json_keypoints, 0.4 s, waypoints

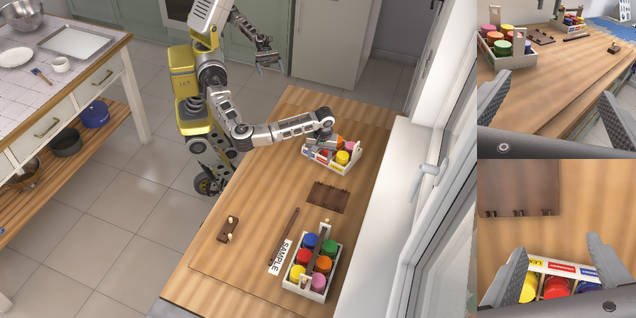R 398 -528 169, 1 0 -100, -91 40 -1, 61. L 335 7 204, 2 -98 -18, -100 -2 0, 90. Base. Camera -39 -1521 1328, 8 67 -74, 98 -17 -4
{"right": {"points": [396.8, -527.8, 288.5, 434.6, -544.3, 168.8, 360.7, -511.6, 168.2]}, "left": {"points": [332.2, 124.7, 225.1, 280.1, 5.3, 203.8, 390.1, 8.0, 203.9]}, "base": [0.0, 0.0, 0.000]}

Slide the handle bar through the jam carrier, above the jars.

{"right": {"points": [303.6, -639.2, 288.7, 338.3, -660.4, 168.8, 269.2, -618.4, 168.6]}, "base": [0.0, 0.1, 0.000]}
